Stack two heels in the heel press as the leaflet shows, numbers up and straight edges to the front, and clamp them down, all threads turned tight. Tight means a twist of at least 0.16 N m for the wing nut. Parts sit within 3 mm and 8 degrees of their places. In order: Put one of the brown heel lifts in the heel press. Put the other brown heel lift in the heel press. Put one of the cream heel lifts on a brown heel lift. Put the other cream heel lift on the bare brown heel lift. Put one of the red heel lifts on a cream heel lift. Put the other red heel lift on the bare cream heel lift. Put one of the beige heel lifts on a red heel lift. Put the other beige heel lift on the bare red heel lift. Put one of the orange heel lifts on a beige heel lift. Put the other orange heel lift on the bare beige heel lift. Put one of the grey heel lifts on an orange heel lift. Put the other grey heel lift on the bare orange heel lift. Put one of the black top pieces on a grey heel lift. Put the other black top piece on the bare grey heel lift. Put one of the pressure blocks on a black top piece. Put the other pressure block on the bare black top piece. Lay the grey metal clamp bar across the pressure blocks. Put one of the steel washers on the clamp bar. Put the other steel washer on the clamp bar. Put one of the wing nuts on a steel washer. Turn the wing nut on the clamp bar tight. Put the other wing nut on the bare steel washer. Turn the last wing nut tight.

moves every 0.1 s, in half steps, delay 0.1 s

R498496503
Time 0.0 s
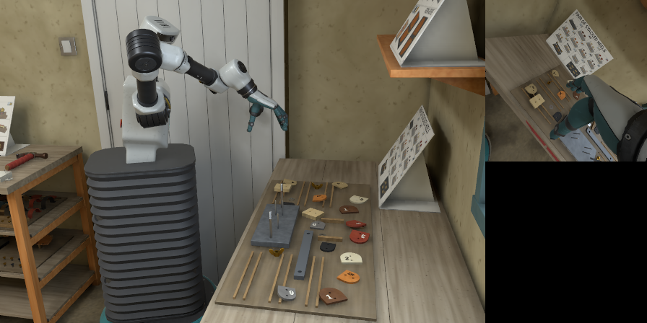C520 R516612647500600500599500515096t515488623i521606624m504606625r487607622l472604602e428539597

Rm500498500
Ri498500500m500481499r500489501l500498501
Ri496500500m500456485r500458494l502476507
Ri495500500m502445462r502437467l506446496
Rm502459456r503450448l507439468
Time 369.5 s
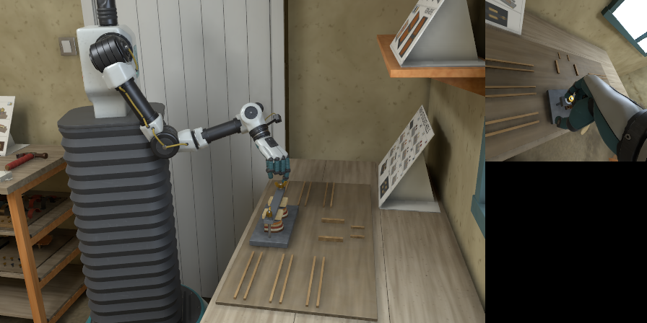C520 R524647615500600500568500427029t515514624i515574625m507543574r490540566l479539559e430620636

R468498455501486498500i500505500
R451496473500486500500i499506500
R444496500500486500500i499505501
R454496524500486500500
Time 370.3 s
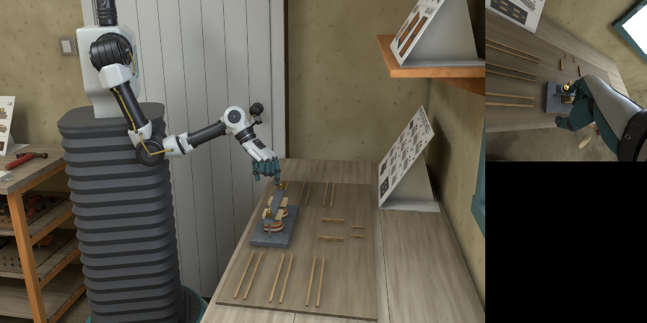C520 R514648616500600500581500441034t515514624i514583626m507543574r490540566l479539559e418624635

R548498497500486500500
R539498472500484500500
R520498453500484500500
R500498451500486500500i500504500
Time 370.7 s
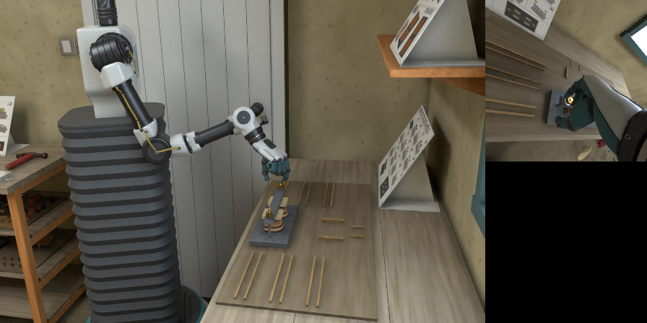C520 R522648615500600500587500450029t515514624i515574625m507543574r490540566l479539559e424622632

R483498461500486500500i500505500
R481496479500488500500i499506499
R490496493500490500500
R503496502500492500500i499502500
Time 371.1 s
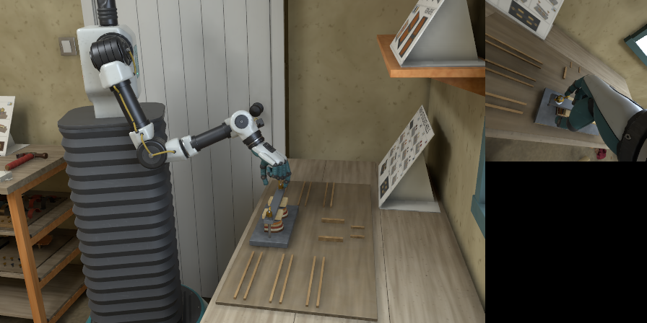C520 R521648608500600500592500460033t515514624i516581625m507543574r490540566l479539559e422623621

R513498509
R519498508i500499500
R516496501i500498500
R510496497
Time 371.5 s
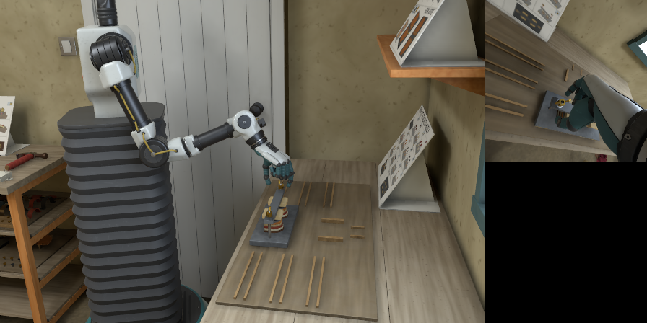C520 R524648609500600500592500461033t515514624i515581625m507543574r490540566l479539559e424622622

hold
hold
hold
Rt502515500i505491501
hold
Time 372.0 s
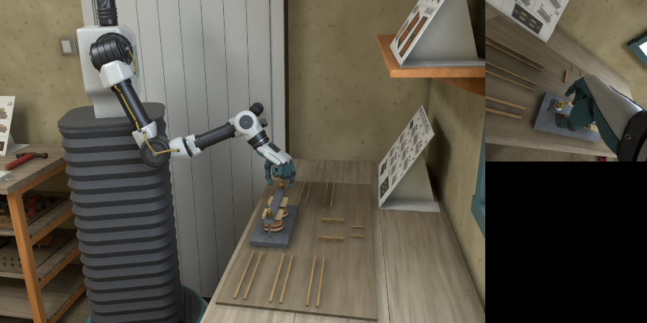C520 R525648608500600500592500461032t515515624i515579625m507543574r490540566l479539559e425622621

Ri504490500
Ri502492499
Rt500501500
hold
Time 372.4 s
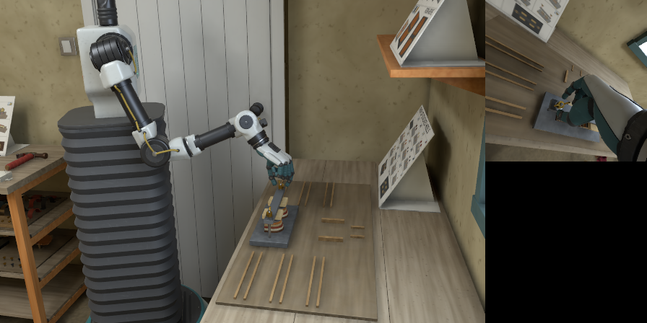C520 R525648608500600500592500461012t517528624i520568626m507543574r490540566l479539559e425622621

hold
Ri500499500
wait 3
R497498500498542499500
R497500500498586499500
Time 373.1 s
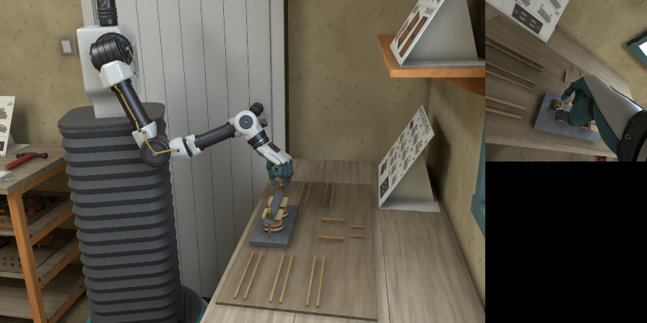C520 R525648608500600500592500461010t517529625i521565625m507543574r490540566l479539559e425622621

R497498505500604500500
R498496506500606500500
R497496505499606502500
R495498504499602502500
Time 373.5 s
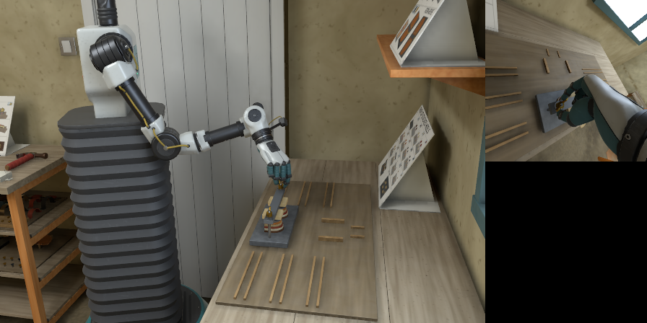C520 R524648608500600501548501412011t516529625i521565625m507543574r490540566l479539559e434618633

R496496502497586500500
R496496502497568500500t504501500i497497500
R494496501500546500500t507503500
R494496501500526500500t508504500
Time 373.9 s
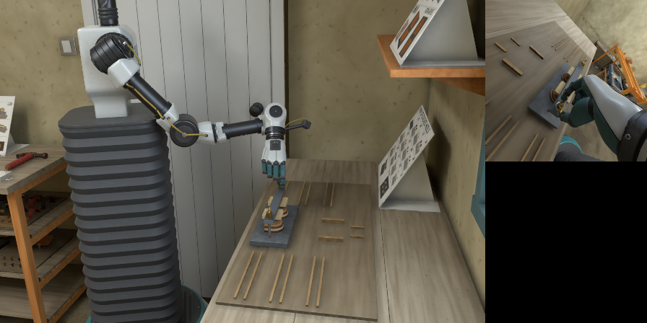C520 R525648609500600499482499402011t510528624i522565626m507543574r490540566l479539559e449607638

Rt512506499i497498499
hold
hold
hold
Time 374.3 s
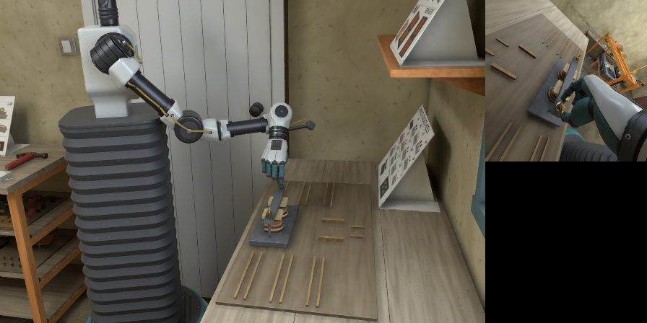C520 R525648609500600499476499403010t508528624i522564626m507543574r490540566l479539559e450606638

R490498500502462501500t508500501i499500500
R491498499502422501500t503500500i499500500
R491494499500412500500t498499500i501501500
R496490499500424500500t495497499i501503500
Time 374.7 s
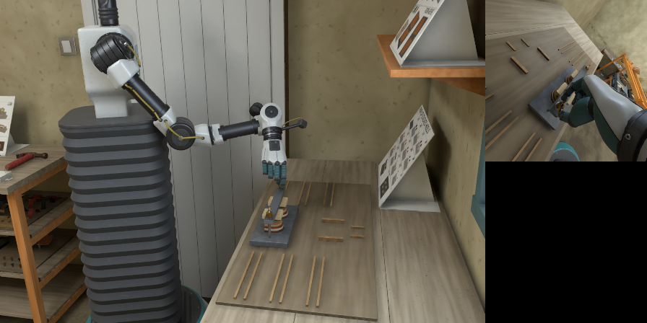C520 R524648608500600500519500402011t511528624i521565626m507543574r490540566l479539559e440614636

R500480500500448500500t497494499i502505500
R502468501498470499500t502483500i499518500
R499454502498486499500t504479500i496521500
R492440504t505483501
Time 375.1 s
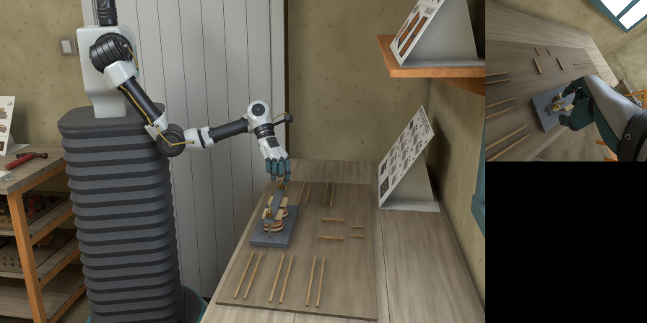C520 R524644608500600500544500410028t510517624i522577626m507543574r490540566l479539559e436617635

R481422506i495508499
R464412509
R450422512t501499500i497501500
R445440513t501500500
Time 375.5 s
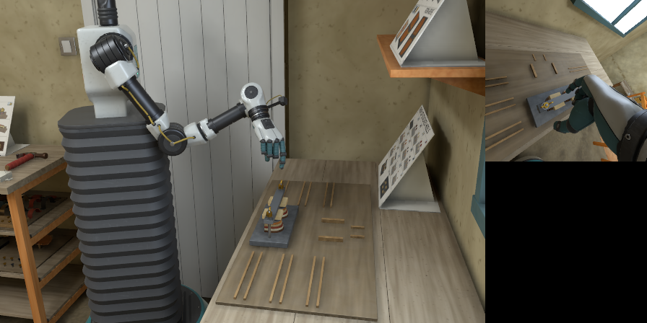C520 R519628609500600500544499410047t514504624i516589625m507543574r490540566l479539559e437616636

R449464513
R460482511
R477494508
R490496503
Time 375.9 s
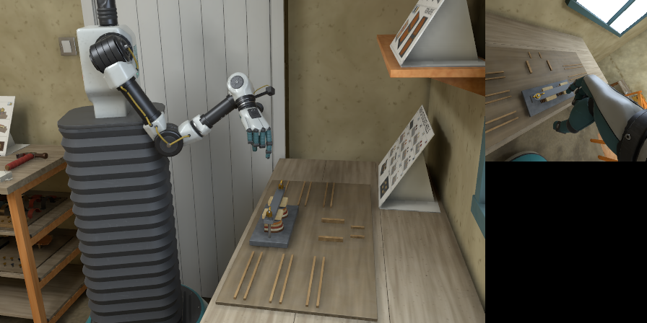C520 R510622611500600500544500410047t515504624i515589626m507543574r490540566l479539559e433618639

hold
hold
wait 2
R500496503
hold
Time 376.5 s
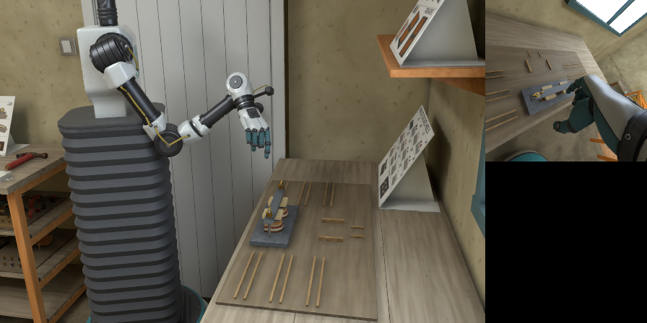C520 R509622611500600500544500410047t515504624i515589626m507543574r490540566l479539559e432618640

hold
hold
hold
R498496503
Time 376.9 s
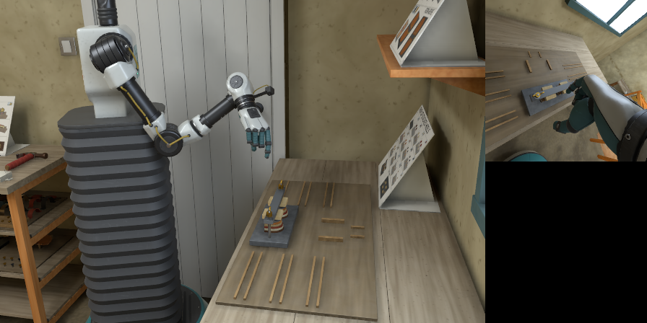C520 R510622611500600500544500410047t515504624i515589626m507543574r490540566l479539559e433618640

hold
hold
hold
hold
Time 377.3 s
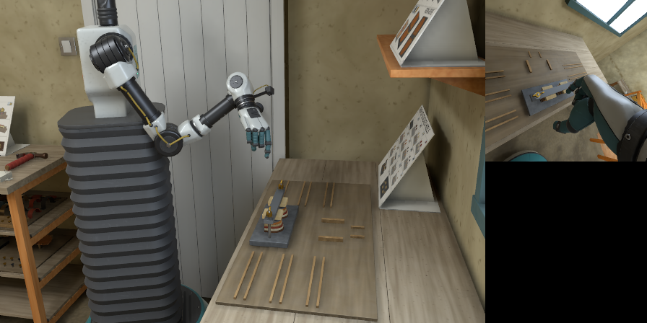C520 R510622611500600500544500410047t515504624i515589626m507543574r490540566l479539559e433618640

done
